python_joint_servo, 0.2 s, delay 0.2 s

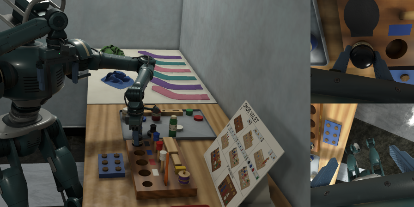R joints 123 30 -83 92 -59 111 -105, 397 -117 399, 0 0 -100, -10 -100 0, 110. L joints 76 60 -87 118 -105 86 96, 405 258 58, 6 5 -100, 61 -79 0, 45. Torso joints 361. Base. Camera 1449 -822 859, -61 69 -39, 73 68 5
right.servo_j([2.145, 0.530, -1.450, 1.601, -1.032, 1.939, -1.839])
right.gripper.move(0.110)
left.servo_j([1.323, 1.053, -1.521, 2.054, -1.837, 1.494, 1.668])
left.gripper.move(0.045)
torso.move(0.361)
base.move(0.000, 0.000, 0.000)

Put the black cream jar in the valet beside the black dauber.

left.servo_j([1.308, 1.050, -1.527, 2.048, -1.853, 1.479, 1.668])
left.gripper.move(0.035)
